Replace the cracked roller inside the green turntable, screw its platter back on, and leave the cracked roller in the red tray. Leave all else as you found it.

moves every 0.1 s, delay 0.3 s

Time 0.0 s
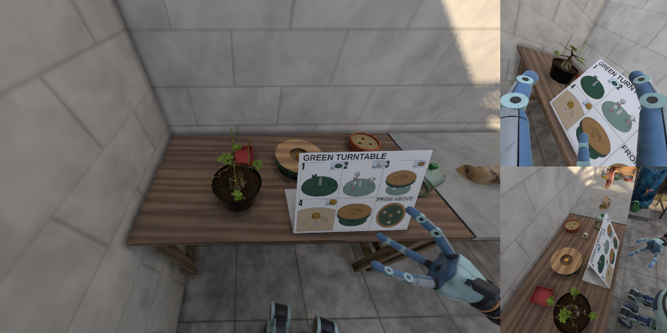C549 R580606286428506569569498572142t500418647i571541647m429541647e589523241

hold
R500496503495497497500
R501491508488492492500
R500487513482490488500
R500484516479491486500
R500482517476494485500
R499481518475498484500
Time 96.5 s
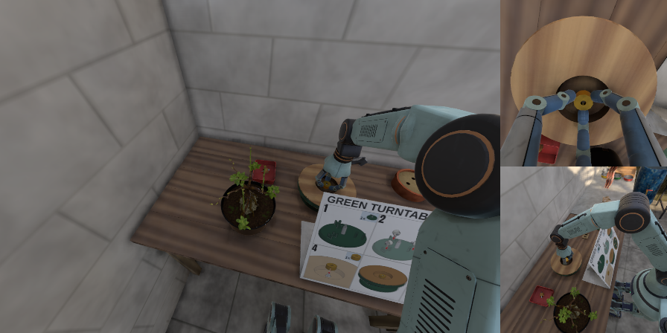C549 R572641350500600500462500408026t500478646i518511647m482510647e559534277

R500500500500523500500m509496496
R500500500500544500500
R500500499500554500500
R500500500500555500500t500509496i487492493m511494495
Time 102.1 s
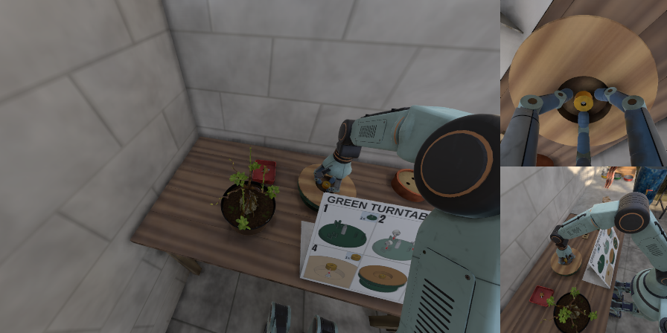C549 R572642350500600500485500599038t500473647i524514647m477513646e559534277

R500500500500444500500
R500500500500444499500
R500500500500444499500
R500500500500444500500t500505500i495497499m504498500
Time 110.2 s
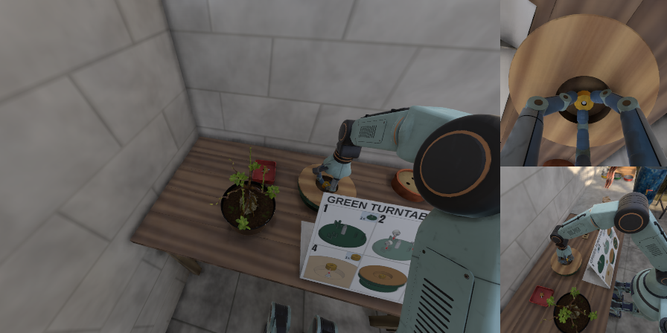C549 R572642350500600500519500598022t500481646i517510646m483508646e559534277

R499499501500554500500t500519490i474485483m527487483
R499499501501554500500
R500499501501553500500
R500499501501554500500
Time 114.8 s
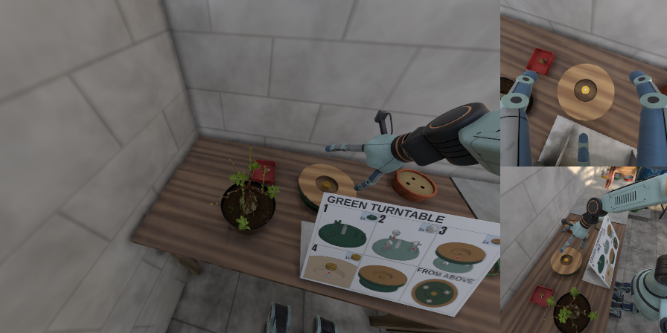C549 R574595339488581557591532474142t500418647i571541646m429541646e551508229

hold
hold
hold
hold
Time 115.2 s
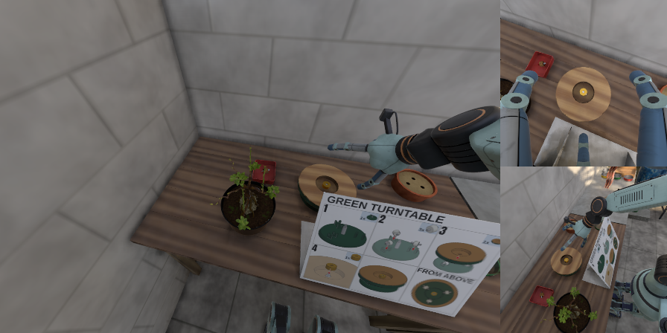C549 R574592338490579561592531475142t500418647i571541646m429541646e549508226

hold
hold
hold
hold
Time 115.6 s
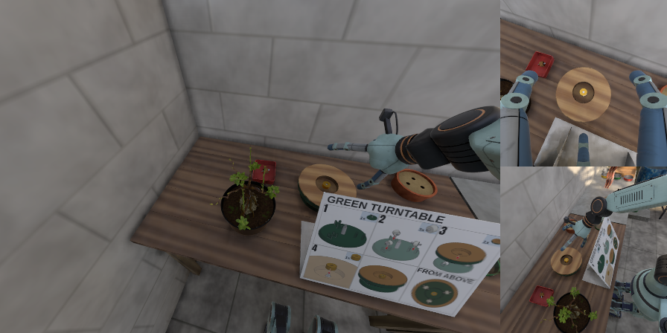C549 R574592338490579561592531475142t500418647i571541646m429541646e550508226

hold
hold
hold
hold
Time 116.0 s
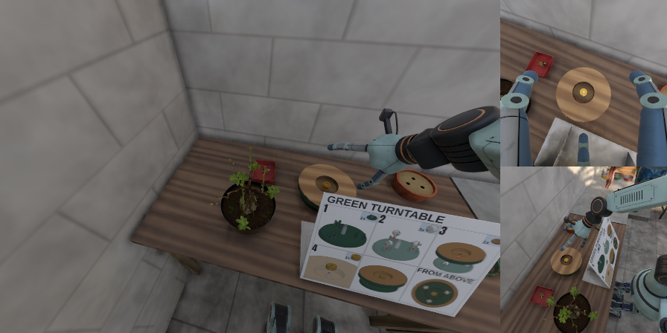C549 R574592338490579561592531475142t500418647i571541646m429541646e550508226

done
